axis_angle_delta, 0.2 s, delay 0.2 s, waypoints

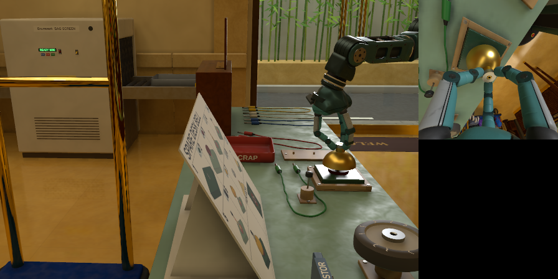R 556 -270 989, -14 24 -96, -49 83 27, 23, tips 0 -19 152, 18 10 152, -17 10 152. Base. Camera 1592 106 1323, -75 -59 -29, -62 78 0

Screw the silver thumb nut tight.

position: -0.2 0.0 0.1; rotation: 0.01 0.00 -1.00 47.3; gripper: 0.6; thumb: 0.0 1.8 -0.9; index: -2.5 -1.4 -1.5; middle: 2.4 -1.4 -1.6
base: 0.0 0.0 0.0
